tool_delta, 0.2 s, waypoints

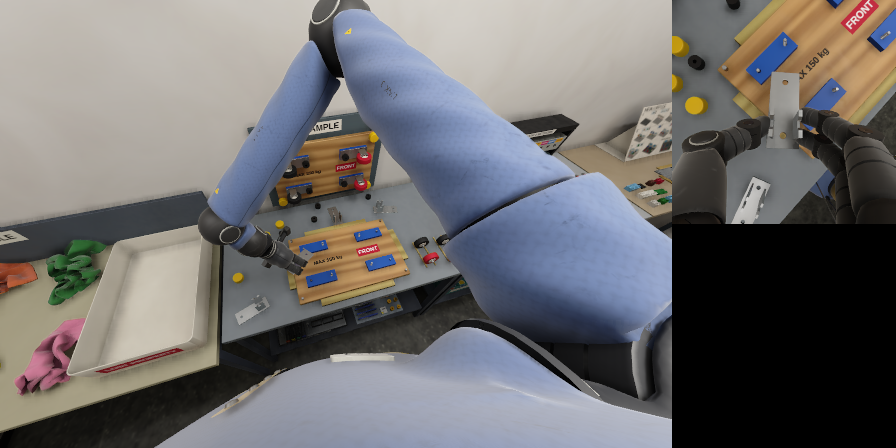R -154 713 382, 22 93 29, 83 -2 -56, 29, tips 0 -25 176, 15 26 178, -15 26 178. Camera 865, 0 79 61, 100 0 0

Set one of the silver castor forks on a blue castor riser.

R506554517478510541485t500523490i500482494m500480493
